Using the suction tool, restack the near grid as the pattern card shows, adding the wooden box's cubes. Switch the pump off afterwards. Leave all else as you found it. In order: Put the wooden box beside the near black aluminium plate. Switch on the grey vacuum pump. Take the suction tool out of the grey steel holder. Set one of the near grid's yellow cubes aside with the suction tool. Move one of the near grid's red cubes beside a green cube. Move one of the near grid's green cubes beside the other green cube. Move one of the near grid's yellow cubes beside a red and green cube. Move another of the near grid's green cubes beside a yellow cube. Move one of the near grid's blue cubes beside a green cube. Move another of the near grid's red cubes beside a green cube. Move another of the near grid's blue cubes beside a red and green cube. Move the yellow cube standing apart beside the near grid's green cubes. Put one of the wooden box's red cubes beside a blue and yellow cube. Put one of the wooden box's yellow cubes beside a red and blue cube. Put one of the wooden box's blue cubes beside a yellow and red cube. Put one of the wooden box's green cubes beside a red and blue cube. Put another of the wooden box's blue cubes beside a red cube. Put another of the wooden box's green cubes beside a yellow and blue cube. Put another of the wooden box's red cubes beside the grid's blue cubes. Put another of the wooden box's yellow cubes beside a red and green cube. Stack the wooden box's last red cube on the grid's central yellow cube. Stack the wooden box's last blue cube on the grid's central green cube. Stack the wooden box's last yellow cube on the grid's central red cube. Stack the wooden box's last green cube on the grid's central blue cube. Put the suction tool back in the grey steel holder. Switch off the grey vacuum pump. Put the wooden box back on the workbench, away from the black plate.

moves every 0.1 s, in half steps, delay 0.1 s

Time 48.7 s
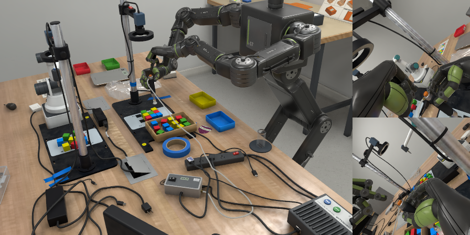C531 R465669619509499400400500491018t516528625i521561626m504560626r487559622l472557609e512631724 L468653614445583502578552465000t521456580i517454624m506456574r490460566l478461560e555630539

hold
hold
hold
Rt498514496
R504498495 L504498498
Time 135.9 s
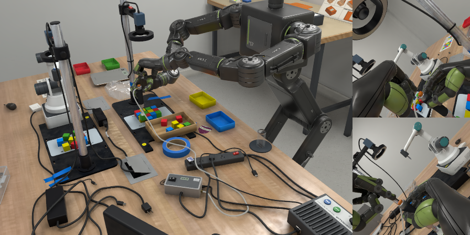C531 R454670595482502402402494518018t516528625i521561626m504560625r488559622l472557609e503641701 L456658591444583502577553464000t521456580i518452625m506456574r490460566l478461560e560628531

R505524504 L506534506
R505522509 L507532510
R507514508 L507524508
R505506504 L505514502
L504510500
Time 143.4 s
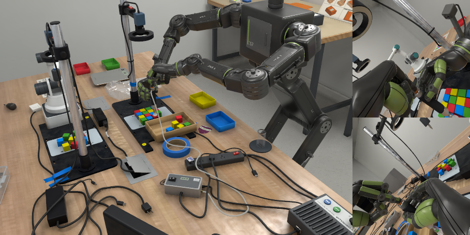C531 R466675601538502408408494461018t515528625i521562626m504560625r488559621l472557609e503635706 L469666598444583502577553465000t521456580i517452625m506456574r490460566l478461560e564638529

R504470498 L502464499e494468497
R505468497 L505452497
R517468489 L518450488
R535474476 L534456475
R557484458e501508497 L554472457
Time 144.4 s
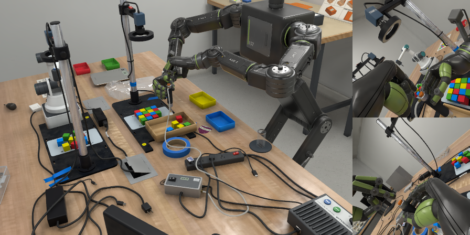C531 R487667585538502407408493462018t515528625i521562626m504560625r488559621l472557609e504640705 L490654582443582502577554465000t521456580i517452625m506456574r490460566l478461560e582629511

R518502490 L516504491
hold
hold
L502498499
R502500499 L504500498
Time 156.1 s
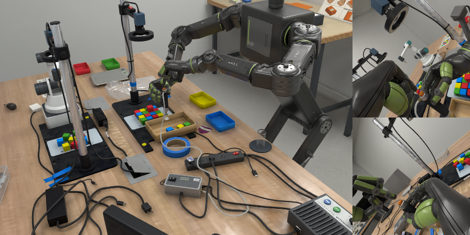C531 R482667574533502406406493467018t515528624i521561625m504560625r487559621l472557609e505649697 L484654570444583502577553464000t521456580i518453624m506456574r490460566l478461560e586626509

R513504482 L512506480
hold
L502498504
R501496502
hold
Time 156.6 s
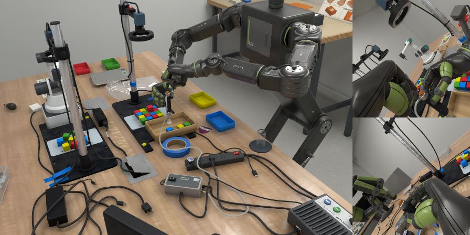C531 R483667571533502406406493467018t515528624i521561625m504560625r487559621l472557609e505650695 L486655568444583502577553464000t521456580i518453624m506456574r490460566l478461560e589626508

hold
R503498501
L502496504
hold
hold
hold
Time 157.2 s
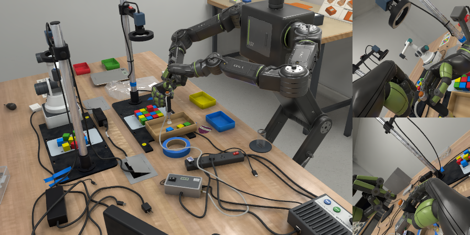C531 R483667571533502406406493467018t515528624i521561625m504560625r487559621l472557609e505650694 L486654568444583502577553464000t521456580i518453624m506456574r490460566l478461560e589626508

R503514501 L503514501
R501528502499500498500 L503530501e501520502
R501532502 L501532502501498502500e499520503
R503524501500500500500 L501526502e499516503
R504516503 L503518501500500500500e499512503
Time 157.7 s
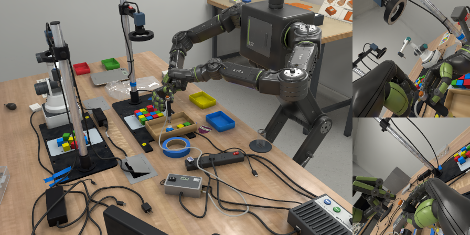C531 R483674571533502406406493467018t515528624i521561625m504560625r487559621l472557609e506653693 L486661568444583502577553465000t521456580i518453624m506456574r490460566l478461560e589630508

R503508501 L503510501e499510503
R503498501 L503496501
R503486501 L503484501
R501472502 L500472500
R501458502 L501460502
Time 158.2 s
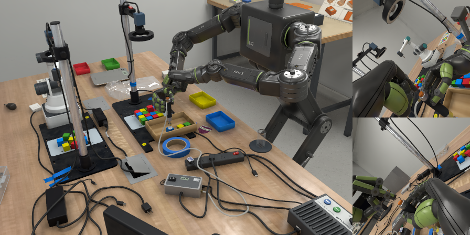C531 R483673571533502406406493467018t515528624i521561625m504560625r487559621l472557609e506653694 L485660568444583502577553465000t521456580i518453624m506456574r490460566l478461560e589629508

R502442504 L502444504
R496434509 L496436509
R474454537500504500500 L474454537
R454478566500506500500e505476552 L454480566
R442494582500508500500e509476554 L442494582e417498552
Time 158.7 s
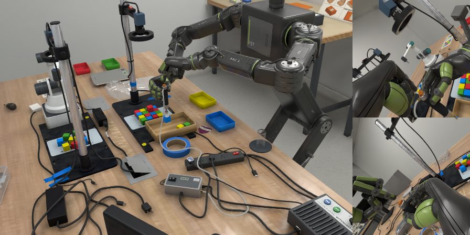C531 R479661577531502405405493469018t515528624i521561625m504560625r487559621l472557609e505648699 L482648573444583502577553465000t521456580i518453624m506456574r490460566l478461560e585622510

R441496584500508500500e509472550 L439496585
R443498583500506500500e506464545 L439496585
R444498581498506501500e505462538 L444498581
R445498578500508500500e507468533 L445498578
R449500573500506500500e504470525 L449500573
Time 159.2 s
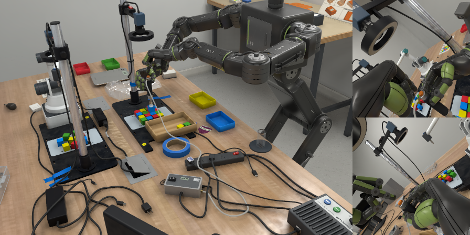C531 R460661602523502403403493476018t515528624i521561625m504560625r487559621l472557609e508638715 L463648599444583502577553465000t521456580i518453624m506456574r490460566l478461560e560622531

R462504555500504500500e504480516 L460504556
R478504535500504500500e501490506 L475506534
R490502515 L492502514
L501500502
hold
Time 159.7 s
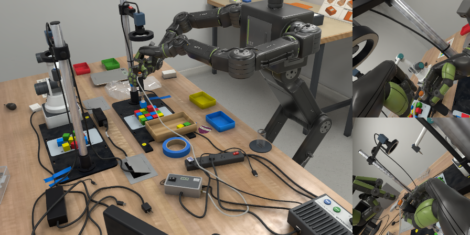C531 R454662611521502402402493479018t515528624i521561625m504560625r487559621l472557609e508635717 L456649608444583502577553465000t521456580i518453624m506456574r490460566l478461560e554623540

hold
hold
hold
hold
hold
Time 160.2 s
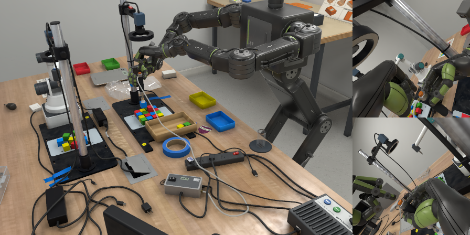C531 R454662611521502402402493479018t515528624i521561625m504560625r487559621l472557609e508635717 L456649608444583502577553465000t521456580i518453624m506456574r490460566l478461560e553623541

hold
hold
hold
hold
R504500500 L504500500
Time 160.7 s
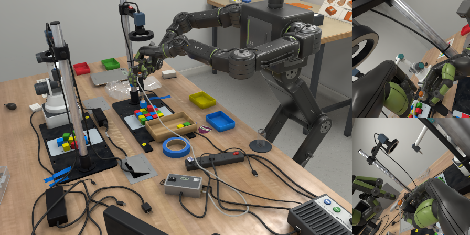C531 R454662611521502402402493479018t515528624i521561625m504560625r487559621l472557609e508635717 L456649608444583502577553465000t521456580i518453624m506456574r490460566l478461560e554623540

R504504498 L504506500
R504512498 L504518498
R504520498 L504530498
R507526501 L507536501
R511524503 L510532501
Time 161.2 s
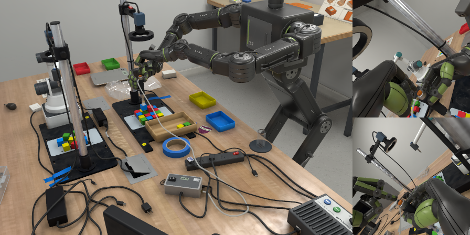C531 R454667611521502402402493479018t515528624i521561625m504560625r487559621l472557609e508637716 L456656608444583502577553465000t521456580i518453624m506456574r490460566l478461560e554628541

R510514501 L508522502
R504504500 L505514502
L504510500
R504498498 L504510498
hold
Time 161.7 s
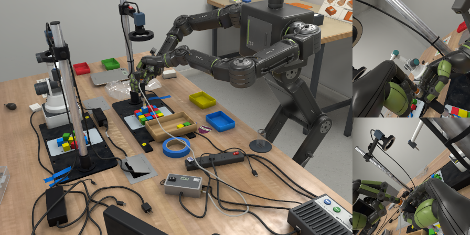C531 R455670611521502402402493479018t515528624i521561625m504560625r487559621l472557609e508638716 L457661608444583502577553465000t521456580i518452625m506456574r490460566l478461560e555632541

Li499500500
R504490498 L502494499
R504484498 L502486499
R503476501 L502480499
R503472501 L504476498i500499500
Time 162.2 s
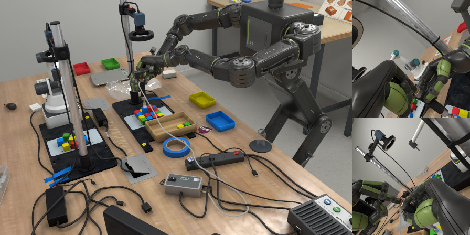C531 R455668611521502402402493479017t515528624i521562625m504560625r487559621l472557609e509637716 L457659608444583502577553465000t521456580i517453624m506456574r490460566l478461560e554631541

R502470499 L504462498
R507468496 L506454494e499466494
R525478479 L525460479e512466473
R549490460500498500500 L547470461
R567494443e503532489 L565484444i500498501
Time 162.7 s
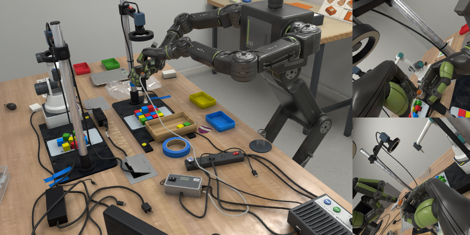C531 R458662608521502402402493479018t515528624i521562625m504560625r487559621l472557609e509636718 L461650605444583502577553465000t521456580i518454624m506456574r490460566l478461560e555625538

R576496436e503538485 L575494436
R580498434e501538477 L577498433
R578498435e494530469 L578498435
R578496435e486516462 L578498435
R576498436e481512453 L576502436
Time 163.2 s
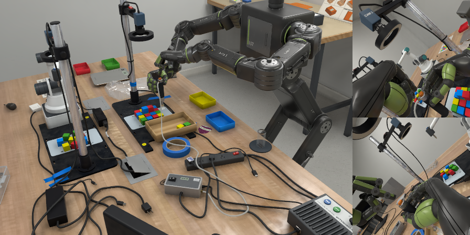C531 R481662589522501402403494478018t515528624i521562625m504560625r487559621l472557609e509646711 L483649586443582502577554465000t521456580i518452625m506456574r490460566l478461560e576624515

R571506438499498503500e483514448 L571508438
R566518446 L563516445
R546520463500500500500 L545522462
R527522478 L528524480
R511514492 L512514493
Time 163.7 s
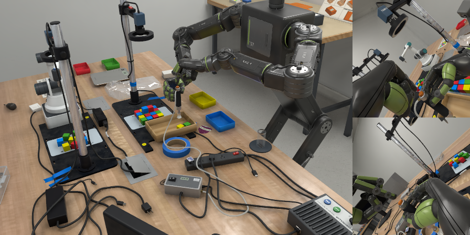C531 R495666576522502402403493478018t515528624i521562625m504560625r487559621l472557609e506651700 L497654573444583502577553465000t521456580i518452625m506456574r490460566l478461560e593627506

hold
L501498502
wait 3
R501498502
hold
hold
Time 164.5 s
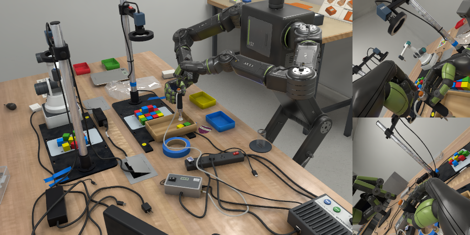C531 R495667576522502403403493478018t515528624i521562625m504560625r487559621l472557609e506651699 L497654573444583502577553465000t521456580i518452625m506456574r490460566l478461560e594627506

hold
R501514502 L501516502
R501530502 L501532502
R501534502 L503534501
R503526501 L503526501
R503518501 L503516501
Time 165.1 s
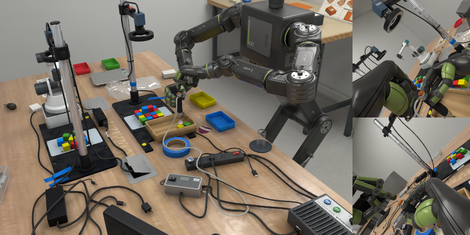C531 R495674576522502403403493478018t515528624i521562625m504560625r487559621l472557609e508656699 L497661573444583502577553465000t521456580i518452625m506456574r490460566l478461560e594632506

R501508502 L501508502
R501496502 L501498502
R501486502 L502486499
R501472502 L502470499
R503460501501500502500 L503460501
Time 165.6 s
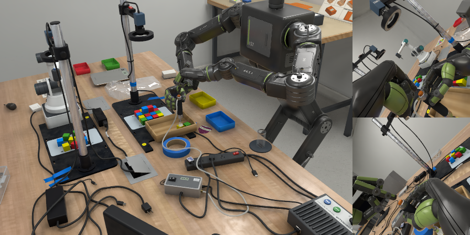C531 R495674576522501403403493478018t515528624i521562625m504560625r487559621l472557609e508656699 L497661573444583502577553465000t521456580i518452625m506456574r490460566l478461560e594632506

R501444502 L501446502e494458497
R494436506 L495438507
R469454526500506500500 L469454526
R443480547500510500500 L439478547
R427494558498512501500e509482541 L425494559
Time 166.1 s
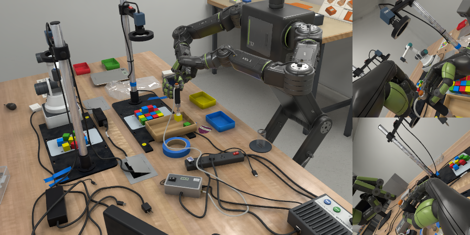C531 R492661578520502402402493480018t515528624i521562625m504560625r487559621l472557609e506648702 L494649575444583502577553465000t521456580i518452625m506456574r490460566l478461560e590623507

R422498561498514501500 L422498561
R423498560500514500500 L422498561e419494560
R427498558500514500500 L425498559
R429496557500514500500 L428498555
R433500552500514500500 L432500551
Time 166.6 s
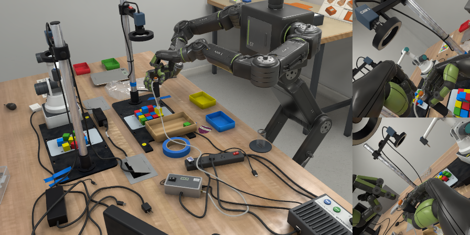C531 R468661596506502400401492493018t515528624i521562625m504560625r487559621l472557609e510644715 L470648593445583502577553465000t521456580i518452625m506456574r490460566l478461560e564623526

R450506538500512500500 L449504539
R470506523500508500500 L468506524
R489502508 L487504509
hold
R504496498
